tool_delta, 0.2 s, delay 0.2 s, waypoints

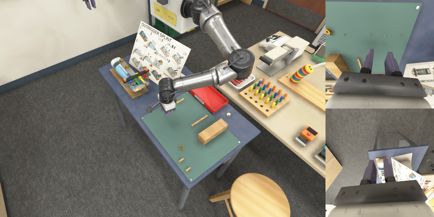R -445 586 1228, 0 100 0, 77 0 64, 20. L 14 818 592, 0 100 0, -43 0 90, 30. Base. Camera 927, 0 80 60, 100 1 0

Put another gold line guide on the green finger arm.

R500500500 L499405530500500501500 B499500500
